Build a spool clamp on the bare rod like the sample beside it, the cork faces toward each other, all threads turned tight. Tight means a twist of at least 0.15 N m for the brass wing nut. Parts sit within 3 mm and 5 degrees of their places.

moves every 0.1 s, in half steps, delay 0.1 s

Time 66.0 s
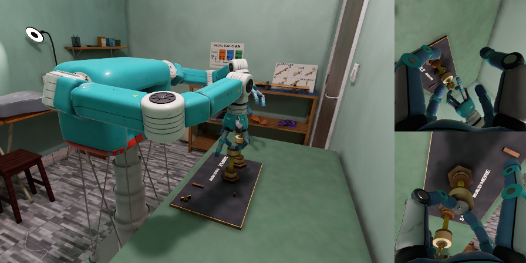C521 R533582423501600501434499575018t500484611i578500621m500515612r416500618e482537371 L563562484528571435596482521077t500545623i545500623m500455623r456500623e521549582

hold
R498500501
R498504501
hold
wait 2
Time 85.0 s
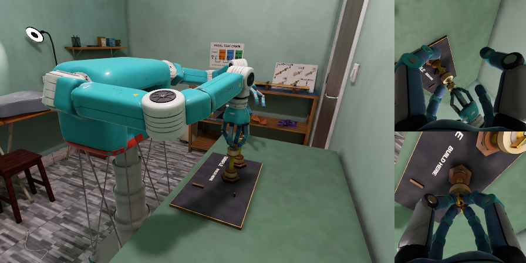C521 R533577423500600500581500441017t500485623i515500623m500515623r486500623e482537372 L563562484528571435596482521077t500545623i545500623m500455623r456500623e521549582

R498498501500620500500m500498500
R498498501502620499500e498496497
R498498501502620499500
R500496500500612500500
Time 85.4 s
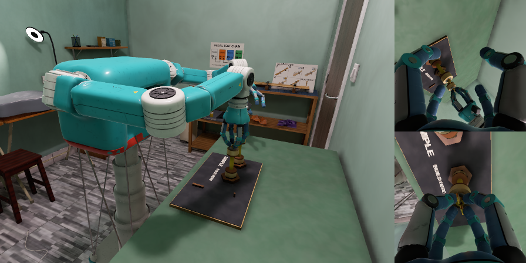C521 R533577423501600500495500400016t500485623i515500623m500515624r486500623e482535372 L563562484528571435596482521077t500545623i545500623m500455623r456500623e521549582

R498498501500572500500
Rt500501499m500499499
R498498501500504500500
hold
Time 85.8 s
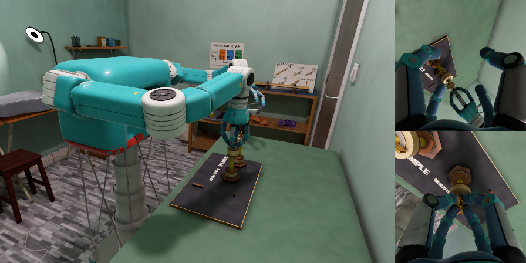C521 R533577423500600500464500407016t500485623i515500623m500514623r486500623e483536372 L563562484528571435596482521077t500545623i545500623m500455623r456500623e521549582

R498496501500496500500
R498488501500476500500
R497480499500452500500
R497478499500420500500
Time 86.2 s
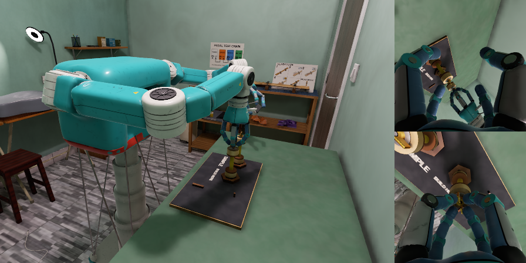C521 R533576423500600500475500403015t500486623i515500623m500514623r486500623e483535372 L563562484528571435596482521077t500545623i545500623m500455623r456500623e521549582

R498484501500396500500m500501500e498486497
R500490500500388500500t500500501e498488497
R500496500500390500500e499494498
R498498501500390500500
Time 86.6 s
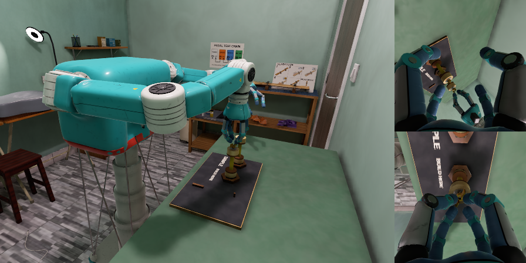C521 R533573423500600500547500412015t500486623i515500623m500515623r486500623e483533372 L563562484528571435596482521077t500545623i545500623m500455623r456500623e521549582

R498498501499390498500
R497498499497390499500
R497496499498390501500
R498496501500390500500
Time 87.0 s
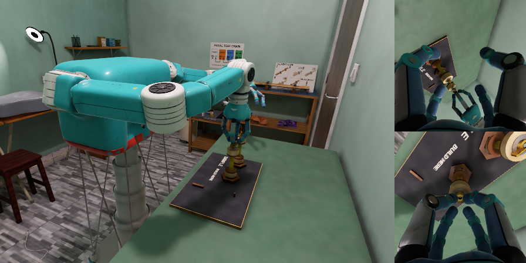C521 R533574422500600500596500473016t500486624i515500623m500515623r486500623e483532372 L563562484528571435596482521077t500545623i545500623m500455623r456500623e521549582

R498498501500390500500
R498498501500392500500e499494498
R498498501498390501500
R498496501497390499500
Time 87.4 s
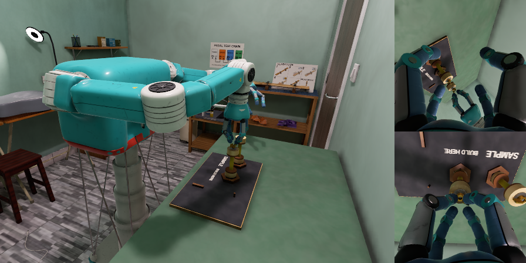C521 R533573423500600500586500551016t500486624i515500623m500515623r486500623e482532372 L563562484528571435596482521077t500545623i545500623m500455623r456500623e521549582

R498496501500390500500
R498496501500390500500
R497498499500392500500
R498498501500390500500
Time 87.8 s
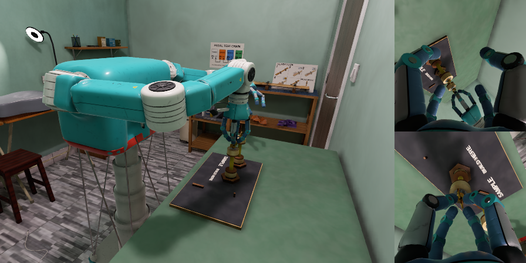C521 R533573423500600500523500597016t500486624i515500623m500515623r486500623e483532372 L563562484528571435596482521077t500545623i545500623m500455623r456500623e521549582

R500496500500390500500e500492500
R498496501499390498500
R498496501499392498500
R498498501498392501500
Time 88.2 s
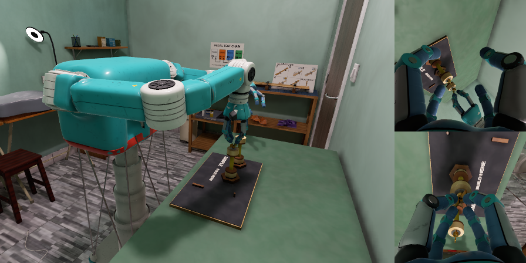C521 R533573423500600500446500584016t500486624i515500623m500515623r486500623e482531372 L563562485528571435596482521077t500545623i545500623m500455623r456500623e521549582

R498500501498392501500
R498506501500396500500
R498512501500412500500
R498514501500462500500
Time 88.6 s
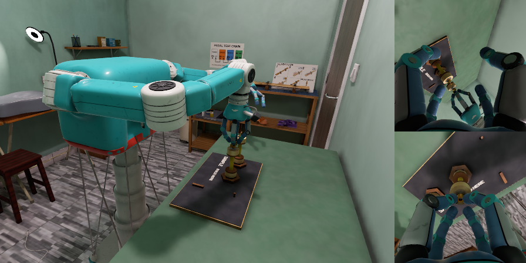C521 R533575423500600500403500523016t500486624i515500623m500515623r486500623e483531372 L563562485528571435596482521077t500545623i545500623m500455623r456500623e521549582

R498512501500520500500
R497506499500572500500e497500495
R497500499500604500500
R498496501499616498500
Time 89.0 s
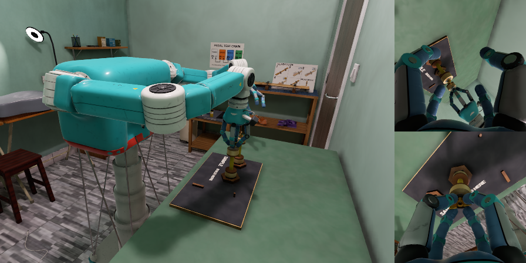C521 R533577423500600500411500545016t500486624i515500623m500515623r485500623e482533372 L563562484528571435596482521077t500545623i545500623m500455623r456500623e521549582

R498496501502620499500
R498496501502620499500
R499498498500620500500i500500501
R498498501500620500500e500498500
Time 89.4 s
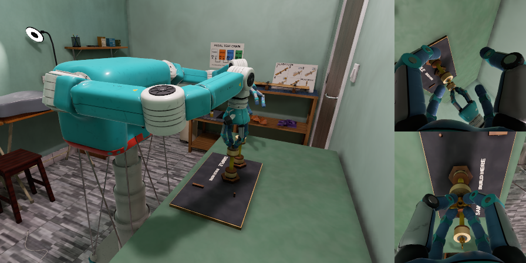C521 R533577423500600500478500598016t500486624i515500623m500515623r485500623e482534371 L563562484528571435596482521077t500545623i545500623m500455623r456500623e521549582

R498496501500618500500
R498496501500620500500i499500500
R498498501500620500500
R498498501502620499500
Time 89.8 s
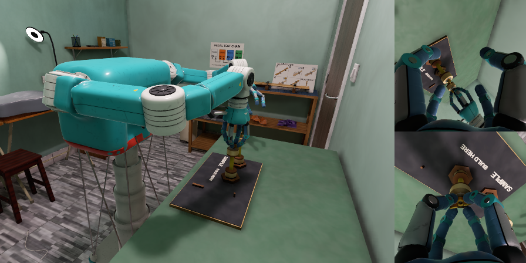C521 R533577423500600500561500579016t500486624i515500624m500515623r485500623e482534372 L563562484528571435596482521077t500545623i545500623m500455623r456500623e521549582

R498498501502620499500
R498498501500622500500i499500499e501498502
R498498501500620500500
R500496500500620500500i499500499
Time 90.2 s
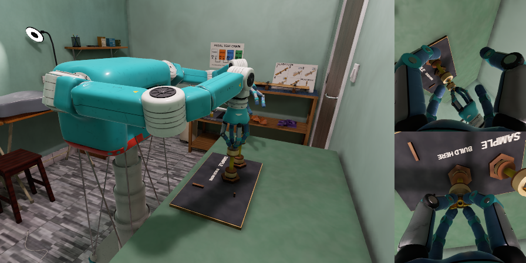C521 R533577423500600500600500503016t500486624i515500623m500515623r485500623e483535372 L563562484528571435596482521077t500545623i545500623m500455623r456500623e521549582

R497496499502620499500
R498498501502620499500
R498498501500620500500r501500500
R498496501500620500500
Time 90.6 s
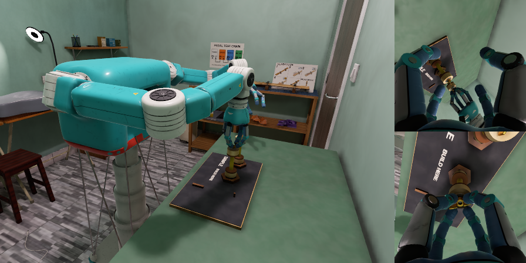C521 R533577423500600500566500425016t500486624i515500623m500515623r485500623e482536372 L563562484528571435596482521077t500545623i545500623m500455623r456500623e521549582

R498496501500620500500
R497498499502620499500e498504497
R498498501502612499500
R498498501500570500500i498500500
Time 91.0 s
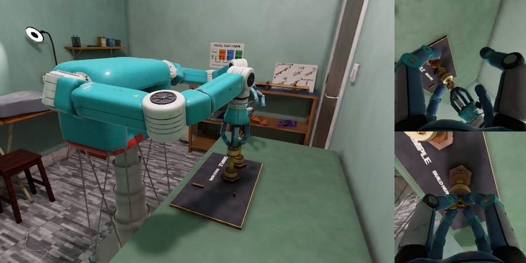C521 R533577423500600501485501401016t500486624i515500623m500515623r485500623e483537372 L563562485528571435596482521077t500545623i545500623m500455623r456500623e521549582

R498498501500528500500
hold
Ri499500499
R498496501500496500500i499500499
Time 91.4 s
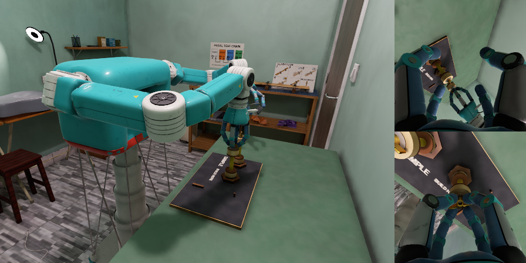C521 R533577423500600501464501407016t500486624i514500624m500515623r485500623e483538372 L563562484528571435596482521077t500545623i545500623m500455623r456500623e521549582

R498488501498476501500
R498480501497450499500r502500499
R498480501499420498500r501500500e500466496
R497484499500396500500i501500501e499464494
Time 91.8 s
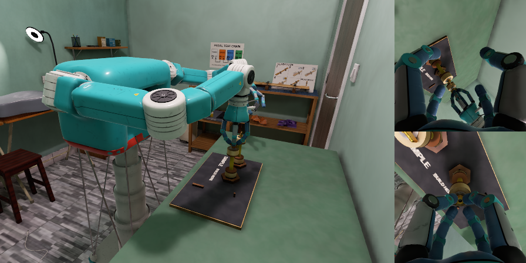C521 R533575423500600500488500401016t500486624i514500623m500515623r486500623e483536373 L563562485528571435596482521077t500545623i545500623m500455623r456500623e521549582

R497490499500388500500i501500500r499500500e501480497
R498496501500390500500e499496498
R500496500498390501500
R498494501498390501500
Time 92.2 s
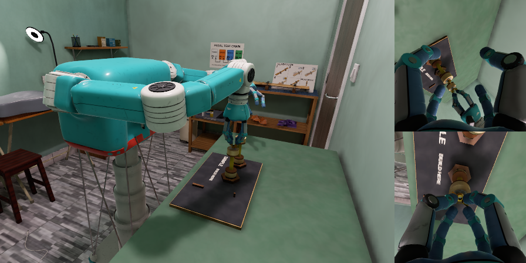C521 R533574423500600500564500423016t500486624i515500623m500515623r486500623e482532372 L563562485528571435596482521077t500545623i545500623m500455623r456500623e521549582

R497500499500390500500
R500498500500390500500
R500498500500390500500
R497496502498390501500
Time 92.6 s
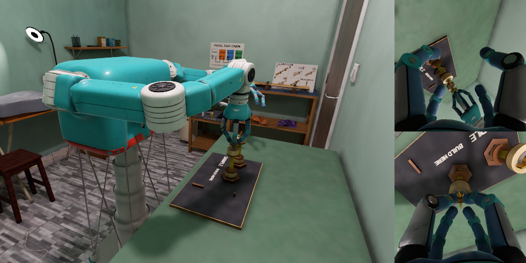C521 R533574422500600500600500493016t500486624i515500623m500515623r485500623e482532372 L563562484528571435596482521077t500545623i545500623m500455623r456500623e521549582

R497496502498390501500e500490500
R498498501500392500500
R500498500500392500500
R498496501500390500500
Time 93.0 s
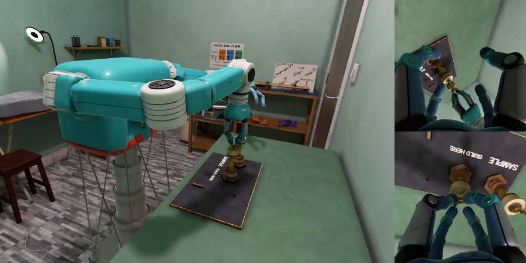C521 R533574423500600500574500567016t500486624i515500623m500515623r485500623e482531372 L563562485528571435596482521077t500545623i545500623m500455623r456500623e521549582

R498496501500390500500
R498498501500390500500
R498498501498392501500
R498498501497390499500e501492502
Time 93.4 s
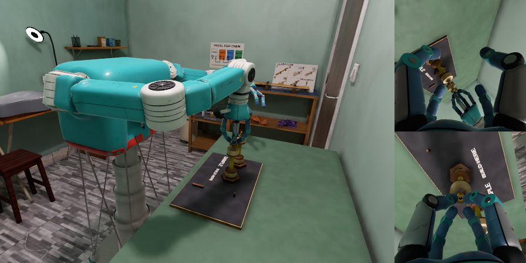C521 R533574423500600500503500600016t500486624i515500623m500515623r485500623e482531372 L563562484528571435596482521077t500545623i545500623m500455623r456500623e521549582

R498496501499390498500
R497496499500390500500
R497498499500392500500
R498500501500392500500
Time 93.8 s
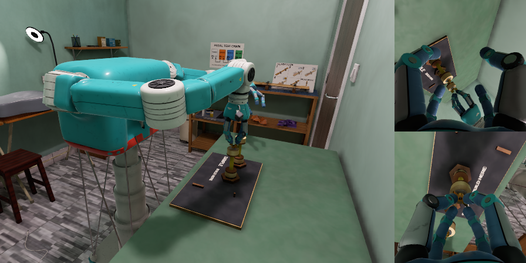C521 R533574423500600500423500564016t500486624i515500623m500515623r485500623e482531372 L563562484528571435596482521077t500545623i545500623m500455623r456500623e521549582

R498504501500396500500
R498510501500412500500
R498514501500464500500
R498512501500520500500
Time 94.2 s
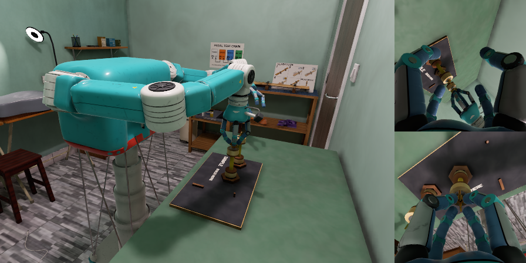C521 R533576423500600500401500512016t500486624i515500623m500515623r485500623e482532372 L563562484528571435596482521077t500545623i545500623m500455623r456500623e521549582

R498506501500570500500e500500500
R498500501500604500500
R497496499500618500500
R497498499500620500500t500500499
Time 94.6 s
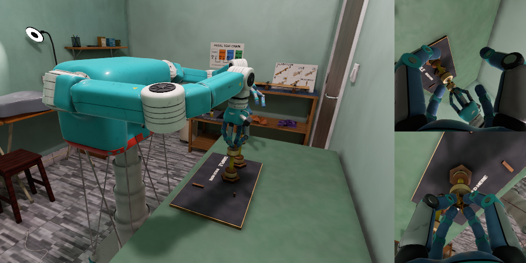C521 R533577423500600500423500563016t500486624i515500623m500515623r485500623e482532372 L563562485528571435596482521077t500545623i545500623m500455623r456500623e521549582

R500498500500620500500
R498498501500618500500m500499500e500498500
R498496501500620500500
R498496501499620498500
